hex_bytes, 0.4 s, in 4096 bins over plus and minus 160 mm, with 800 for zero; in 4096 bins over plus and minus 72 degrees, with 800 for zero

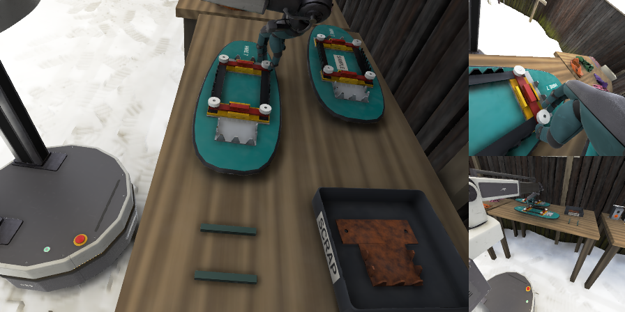R 134 419 747, 1 100 0, -41 1 91, 32, tips 15 24 121, 23 71 123, 7 71 123, -8 31 78, -18 32 70. Base. Camera 1338, 8 73 68, 99 -10 0

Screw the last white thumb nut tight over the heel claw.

8028028037FE8007EBA7580080080080080D80D8007E7800800800800800800800800800800
